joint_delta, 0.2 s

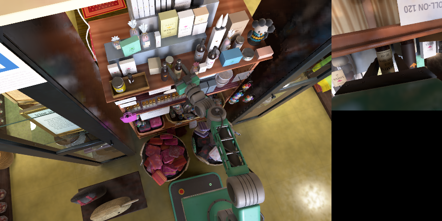R joints 2 7 35 74 -21 -18 -9, 803 91 49, 95 31 -10, -31 95 0, 50. Torso joints 580. Camera 310 253 950, 29 -8 -95, -22 -97 1

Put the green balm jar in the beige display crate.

R489547488457511499508500
